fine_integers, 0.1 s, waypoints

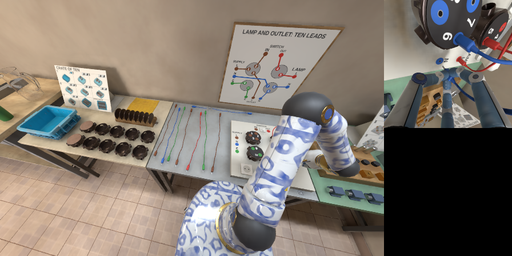R 436 -361 84, 58 -19 -79, 77 -20 61, 4, tips 0 -7 143, 11 4 145, -11 4 145. Base. Head 12 52. Camera 14 166 717, 61 12 -78, 20 -98 0
43578,-36146,8425,20334,15553,4967,439,0,-664,14316,1113,384,14527,-1145,412,14548,0,0,0,2023,9004

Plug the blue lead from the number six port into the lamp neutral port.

43814,-36302,7225,20557,15875,5062,1723,0,968,13259,-1809,-1012,12327,1774,-1011,12347,-8,-1,0,2021,9003
